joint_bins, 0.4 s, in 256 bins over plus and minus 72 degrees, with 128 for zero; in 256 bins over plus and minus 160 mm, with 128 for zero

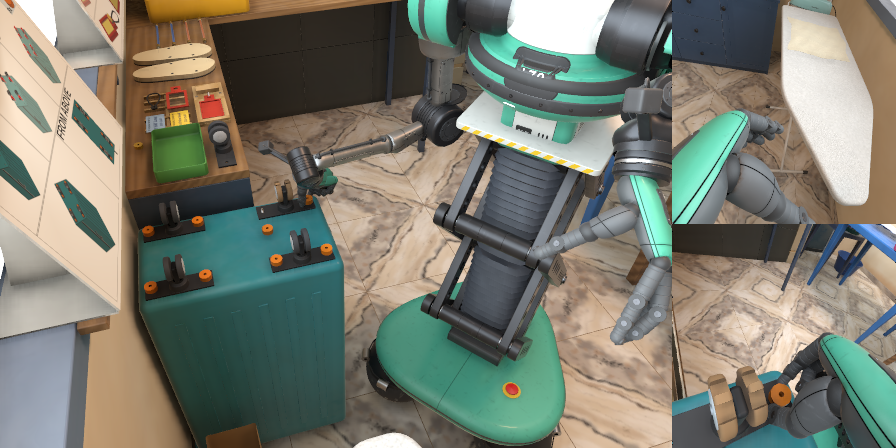R joints -8 -5 26 106 -33 -115 142, 198 -435 732, 4 -26 -97, -99 -14 0, 12, tips 14 27 125, 15 64 126, 7 44 74, -10 40 66, -22 39 60. L joints 70 65 -57 135 -136 97 -34, 483 211 1110, 59 -40 -70, -36 -91 21, 96, tips 15 12 123, 21 -106 124, 4 -106 125, -13 -107 122, -28 -104 102. Torso joints 299. Base. Camera 944 231 1568, -58 -45 -68, -60 80 -2

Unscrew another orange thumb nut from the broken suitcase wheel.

109 138 114 140 136 141 115 0 130 141 124 129 121 124 128 128 125 128 128 125 129 129 125 128 128 128 129 128 128 128 255 128 128 128 128 128 128 128 128 128 128 128 128 128 128 128 128 128 128 128
